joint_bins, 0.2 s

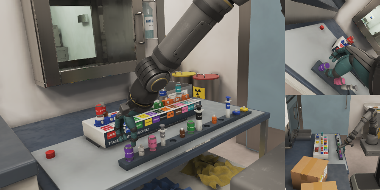R joints -52 22 -18 116 -50 20 82, 458 227 863, 0 0 -100, 100 -1 0, 35, tips 12 15 104, 20 63 105, 5 63 105. Torso joints 500. Base. Camera -69 567 1145, 77 -59 -25, -62 -78 -7

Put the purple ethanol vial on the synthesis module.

131 135 131 128 113 123 145 109 128 128 128 128 128 128 128 128 128 129 128 128 128
